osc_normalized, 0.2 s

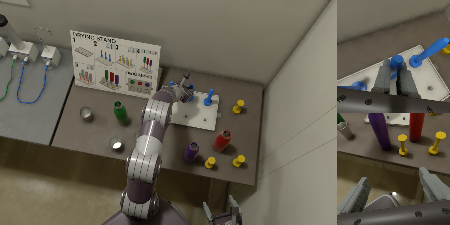R 297 11 988, 32 67 -67, 90 -43 0, 94. L 549 471 935, 68 8 -73, 11 -99 0, 17. Base. Camera 65 68 2193, 24 28 -93, 78 -62 2

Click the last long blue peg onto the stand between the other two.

[0.000, 0.000, 0.000, 0.000, 0.000, 0.000, -1.00, -0.007, -0.003, -0.064, 0.000, 0.000, 0.000, 1.00, 0.000, 0.000, 0.000]
